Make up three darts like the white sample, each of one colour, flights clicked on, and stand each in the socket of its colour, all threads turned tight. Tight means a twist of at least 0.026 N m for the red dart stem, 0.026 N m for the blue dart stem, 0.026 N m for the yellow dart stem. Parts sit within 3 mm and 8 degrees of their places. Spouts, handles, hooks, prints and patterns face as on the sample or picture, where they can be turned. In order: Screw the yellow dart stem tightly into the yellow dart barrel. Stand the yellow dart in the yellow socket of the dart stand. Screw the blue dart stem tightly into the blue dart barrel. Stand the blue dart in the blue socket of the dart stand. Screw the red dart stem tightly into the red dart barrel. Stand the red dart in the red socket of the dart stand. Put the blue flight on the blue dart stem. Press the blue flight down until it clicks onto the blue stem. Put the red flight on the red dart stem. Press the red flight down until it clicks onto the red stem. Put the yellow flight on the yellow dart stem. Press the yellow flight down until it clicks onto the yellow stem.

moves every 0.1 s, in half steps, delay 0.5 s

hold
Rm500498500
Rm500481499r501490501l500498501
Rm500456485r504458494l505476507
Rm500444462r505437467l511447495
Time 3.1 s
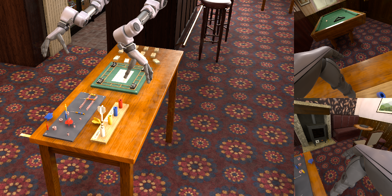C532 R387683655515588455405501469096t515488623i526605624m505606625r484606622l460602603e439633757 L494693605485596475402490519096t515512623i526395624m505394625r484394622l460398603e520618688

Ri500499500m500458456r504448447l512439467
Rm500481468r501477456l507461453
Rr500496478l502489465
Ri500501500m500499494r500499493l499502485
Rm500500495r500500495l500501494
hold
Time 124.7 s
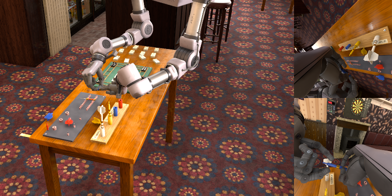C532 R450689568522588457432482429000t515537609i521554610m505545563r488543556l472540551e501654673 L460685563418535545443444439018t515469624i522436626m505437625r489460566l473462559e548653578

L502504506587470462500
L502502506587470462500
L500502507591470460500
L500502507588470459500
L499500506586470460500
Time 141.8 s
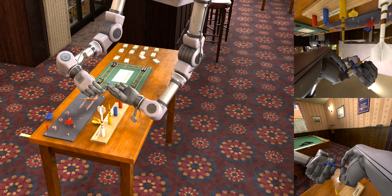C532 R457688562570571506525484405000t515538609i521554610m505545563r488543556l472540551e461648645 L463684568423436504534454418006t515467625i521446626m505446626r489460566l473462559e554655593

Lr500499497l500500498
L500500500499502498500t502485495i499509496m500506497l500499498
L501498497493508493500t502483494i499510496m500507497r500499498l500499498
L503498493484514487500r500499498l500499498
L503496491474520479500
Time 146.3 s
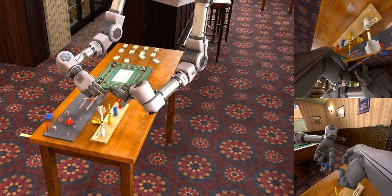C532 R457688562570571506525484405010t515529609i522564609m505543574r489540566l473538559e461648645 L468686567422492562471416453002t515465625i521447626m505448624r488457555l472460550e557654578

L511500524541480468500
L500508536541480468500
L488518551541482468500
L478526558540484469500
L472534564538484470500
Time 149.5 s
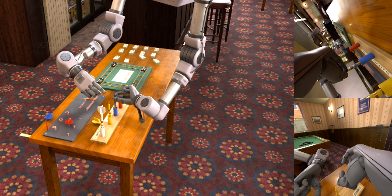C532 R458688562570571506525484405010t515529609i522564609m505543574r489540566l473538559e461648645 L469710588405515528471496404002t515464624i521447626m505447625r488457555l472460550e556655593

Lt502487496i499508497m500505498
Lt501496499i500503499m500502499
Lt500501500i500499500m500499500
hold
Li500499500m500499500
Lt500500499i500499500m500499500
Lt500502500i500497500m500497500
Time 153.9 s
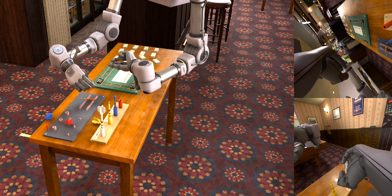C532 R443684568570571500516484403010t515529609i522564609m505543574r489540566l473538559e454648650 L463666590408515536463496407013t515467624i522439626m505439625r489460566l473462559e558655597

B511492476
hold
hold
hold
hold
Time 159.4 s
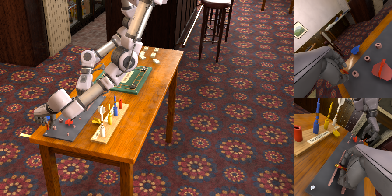C532 R433734621513599498474501404006t515531608i522562610m505543574r489540566l473538560e488652688 L393728557492600506582510443021t515471624i522435626m505435625r489460566l473462559e480647562

Rt500502500i500498500 Lt500498500i500503500m500502500
Rt500505500i499495500 Lt500494500i499507500m500505500
Rt500505500
Rt500504500i499495500 Lt500495500i499507499m500505500
Ri499495500 Lt500496500i499507499m500505500
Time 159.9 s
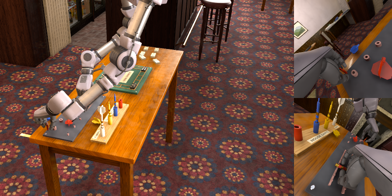C532 R433735621513599498474501404006t515531608i522562610m505543574r489540566l473538560e487652688 L392729557492600506582510443021t515471624i522435626m505435625r489460566l473462559e479647562

Rt500503500i500497500 Lt500496500i499506500m500505500
Rt500500499i500498498 Lt500495500i500505500m500505500
Rt501503498i500497497m500500497r500500498l500500498 Lt500495500m500505500
Rt501504497i500496496r500500497 Lt500498499m500501499
Rt501504498i500497498m500500497l500500497 Lt501494497i500504498m500502498r500500499l500500499
Rt501505498i500496499m500500497r500500497 Lt501492497i500505498m500503498r500500497l500500497
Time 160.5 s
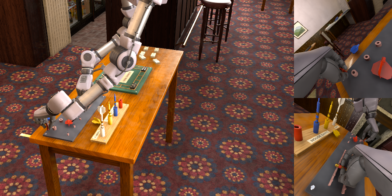C532 R433735621513599498474501404000t515536609i522556610m505543574r489540566l473538560e487652688 L392729557492600506582510443007t515465624i521444625m505442625r489460566l473462559e479647562

Ri500495498m500500497r500500497l500500498
Rt501505498m500500497l500500498 Lr500500497
Rt501503499i500496499m500500497r500500497l500500498 Lr500500497l500500498
Rr500501498l500501498 Ll500500498
Lr500500497l500500498
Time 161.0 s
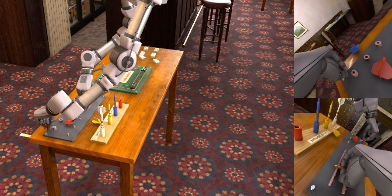C532 R433735621513599498474501404000t515537608i522554609m505543571r489540563l473538558e487652688 L392729557492600506582510443000t515462624i521448626m505446625r489460566l473462559e479647562

R500498500 L500496500r500499497l500499498
R500494500 L500492500
R500488500t501505498i500496497r500500501 L500486500
R500478500 L500476500r500499498l500499498
R500464500 L500462500
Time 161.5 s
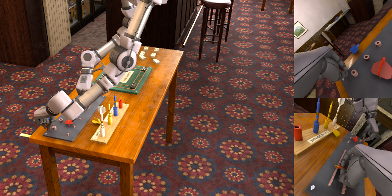C532 R433734621513599497474501404000t515537608i521554610m505544567r489540559l473538554e487652688 L393729557492600506582510443000t515461624i521449625m505446625r489460561l473462555e479647562

R500450500 L500446500
R500438500t501506497i499494497m500501499r500501499l500501499 L500430500
R500434500 L500418500
R500448500t501507497i499493496m500501498r500501497l500501498 L500414500t500491497i500505498m500504498r500499500l500499499
R500466500 L500412500t501490497i500506498m500505498
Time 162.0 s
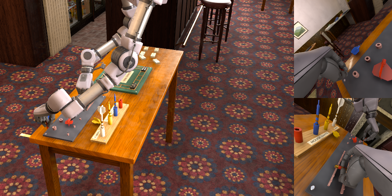C532 R433732621513599498474501404000t515537608i521554610m505543566r488541560l473539554e489652689 L392726557492600505582510443000t515461624i521449625m505446625r488458557l473461553e481648563

R500484500 L500414500m500505497
Rt502507497m500500498r500501499l500500499 L497412499
L499414498
R498500501 L500422500t501490496
L500444500
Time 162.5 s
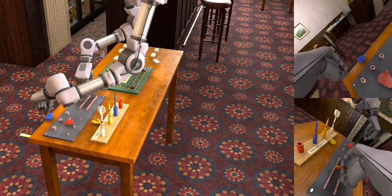C532 R433718621513599497474501404000t515537608i521554610m505544566r488542559l472540553e494650690 L393709557492600505582510443000t515461624i521449625m505446625r488458556l472461552e488650563

L498464501
L500482500t500494498i500504499m500503499
hold
hold
hold
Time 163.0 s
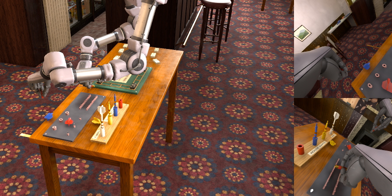C532 R433715621513599497474501404000t515537608i521554610m505545563r488543556l472540551e494650690 L393684557492600505582510443000t515460624i521449625m505446625r488457556l472460551e490649560

B497500504
B491501516
B482502533
B472502549
B466502560
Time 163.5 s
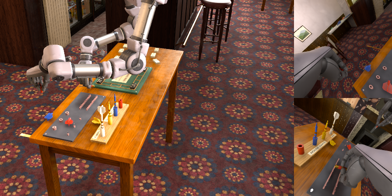C532 R433715621513599497474501404000t515537608i521554610m505545563r488543556l472540551e494650690 L393679557492600505582510443000t515461624i521449626m505446625r488457556l472460551e489649559

R504500502 B463502566
B462502568
B465502563
B470502554
B477501541
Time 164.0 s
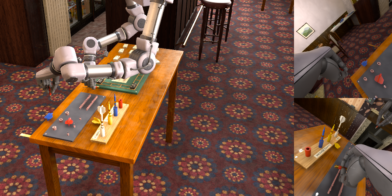C532 R441715617513599499482501402000t515537608i521554610m505545563r488543556l472540551e496650692 L407679550492600505586510451000t515461624i521449626m505446625r488457556l472460551e503649561

B486501524
hold
hold
hold
hold
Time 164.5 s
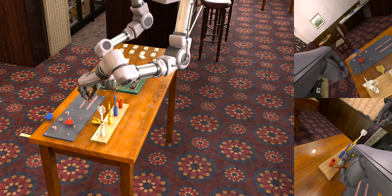C532 R466715614513599502506501400000t515537608i521554610m505545563r488543556l472540551e502650698 L448679540491600503596510472000t515461624i521449626m505446625r488457556l472460551e539649572

hold
hold
R492492491499508498500 L502500506503498505500
R481482479496516498500 L504502514509496513500
R466470463494528494500 L511504524517492522500
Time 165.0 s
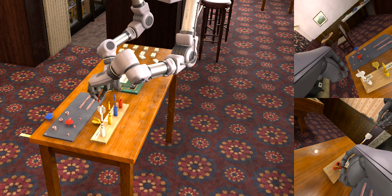C532 R470715613513599502510501400000t515537608i521554610m505545563r488543556l472540551e502650700 L455679540490600502597510476000t515461624i521449626m505446625r488457556l472460551e544649576

R453460450490540492500 L515504533524488532500
R443452442486548490500 L516504539527486537500
R442450440485550488500 L517506544529484541500t500492498i500505498m500505498
R438446435482550488500 L518508546530484542500t500490497
R439448437480548487500 L518510546530484542500i500505498
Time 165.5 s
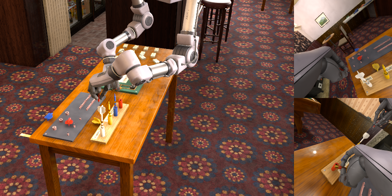C532 R468713611514599500504500400000t515537608i521554610m505545563r488543556l472540551e502650699 L455679541486599505596515478000t515461624i521449626m505446625r488457556l472460551e547649577

R444450441477544487500 L516510547530484542500
R450456446477540487500 L515510548530484542500
R462468460483530489500 L515510548532484541500m500505497
R475480473488520493500 L515512548532484541500
R488490489493510497500 L514512546529484541500
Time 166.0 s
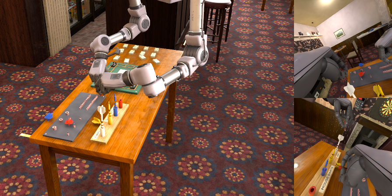C532 R454700595520596481463490408000t515537608i521554610m505545563r488543556l472540551e497653693 L458680552453585524587549497000t515461624i521450625m505446625r488457556l472460551e560653589

L512512547528484539500
L501510542524488532500
L493510536519490526500
L482510527511494517500t501493498i500503499m500503499
L474510519504498507500
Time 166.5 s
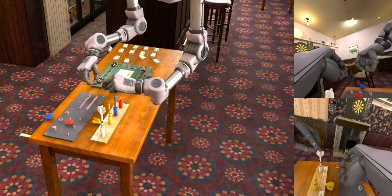C532 R442690582521589459435482427000t515537608i521554610m505545563r488543556l472540551e493654686 L461681565422552535561575526000t515461624i521450625m505446625r488457556l472460551e563655609

L476506511
L483504507i500504498
hold
L498502501
hold
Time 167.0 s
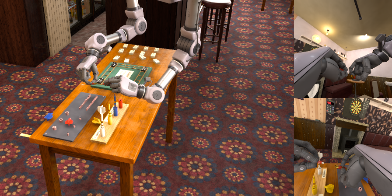C532 R441689582521588457433481428000t515537608i521554610m505545563r488543556l472540551e493654686 L461683575408521532535581547000t515461624i521450625m505446625r488457556l472460551e555655621

hold
hold
hold
hold
hold
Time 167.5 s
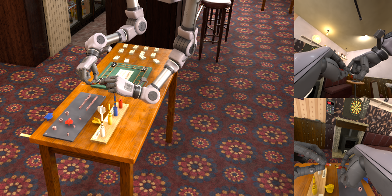C532 R441689581521588457433481428000t515537608i521554610m505545563r488543556l472540551e493654686 L457683577408520532534581548000t515461624i521449625m505446625r488457556l472460551e552654621

L499500498
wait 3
R500500500499500498500t503511495i499490493m500500501
Rt504514493i499487491
R502500499499498498500i499486491
R502500499499498498500t504514493m500500499
hold
Ri499486490
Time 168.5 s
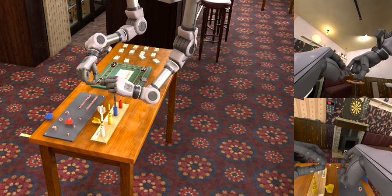C532 R441689581521588457433481428000t515537608i521554610m505545563r488543556l472540551e493654686 L457684577408521532535581547000t515461624i521449625m505446625r488457556l472460551e552655621

hold
hold
L496498498501504497500
L492496496500508493500
L492498496500508493500
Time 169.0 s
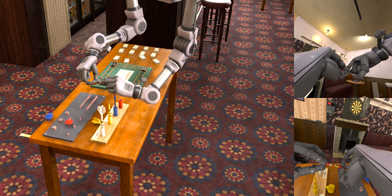C532 R442689581522587457434481428000t515537608i521554610m505545562r488543556l472540551e492654687 L457684577408521532535581547000t515461624i521449625m505446625r488457556l472460551e552655621

L492498498
L491500501499502498500
hold
L498502501
hold
L498500501
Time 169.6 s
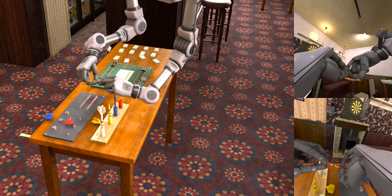C532 R442689581522587457434481428000t515537608i521554610m505545562r488543556l472540551e492654687 L455684576410524537540579546000t515461624i521449625m505446625r488457556l472460551e552655619

hold
hold
hold
L498500501502502499500i500503499
L497502502502504499500
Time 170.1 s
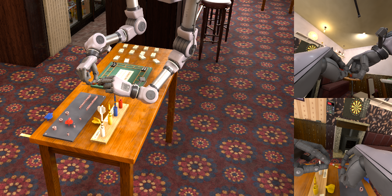C532 R442690581522587457434481428000t515537608i521554610m505545562r488543556l472540551e492654687 L454684577410525537541579545000t515461624i521449625m505446625r488457556l472460551e551655619

L495502503
L495502503
L495502503
hold
L497500499t500493498m500505498
hold
